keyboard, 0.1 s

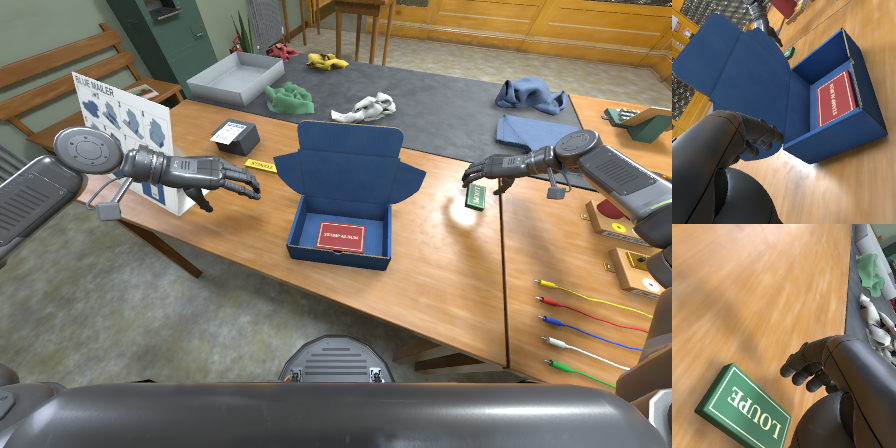R 447 502 485, 8 97 25, -92 -3 38, 76, tips 15 1 124, 21 92 125, 4 92 126, -13 92 122, -28 94 108. L -236 388 333, 20 96 20, -96 23 -17, 96, tips 15 12 123, 21 -106 124, 4 -107 125, -13 -107 121, -27 -101 104. Base. Head 0 53. Camera 549, 0 82 57, 100 0 0

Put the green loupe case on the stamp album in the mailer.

R> f9
